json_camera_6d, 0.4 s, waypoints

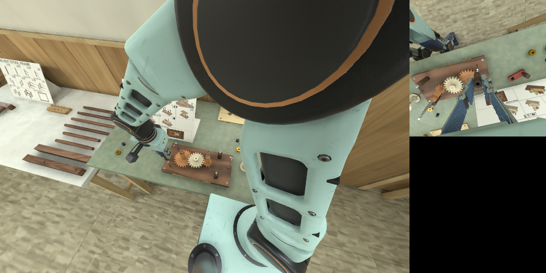R -174 75 589, 4 45 89, -97 -19 14, 21. Base. Camera 692, 0 -57 -82
{"arm": {"position": [-0.174, 0.075, 0.589], "rotation": [-0.232, 0.872, -0.432, -0.972, -0.191, 0.136], "gripper": 0.021}, "base": [0.000, 0.000, 0.000]}

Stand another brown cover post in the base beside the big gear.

{"arm": {"position": [-0.176, 0.103, 0.625], "rotation": [-0.233, 0.871, -0.432, -0.972, -0.195, 0.130], "gripper": 0.001}, "base": [0.000, 0.000, 0.000]}
